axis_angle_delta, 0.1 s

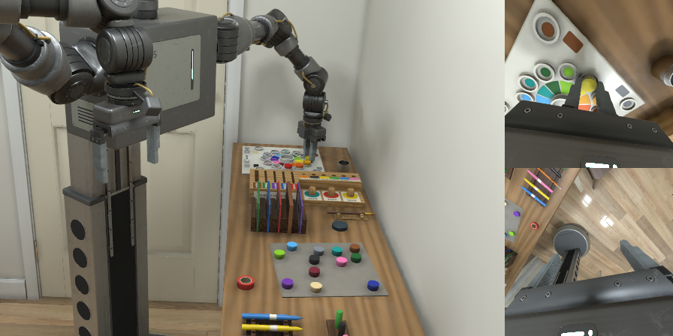R 360 -349 406, 0 0 -100, 0 -100 0, 110. L 108 751 30, 0 0 -100, 92 -38 0, 26. Base. Camera 1106 -1029 833, -53 75 -39, 81 59 5

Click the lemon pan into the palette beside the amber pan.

right position: 0.0 0.1 0.0
left position: 0.0 0.0 -1.2; rotation: -0.44 0.10 -0.89 0.1; gripper: 0.0
base: 0.0 0.0 0.0
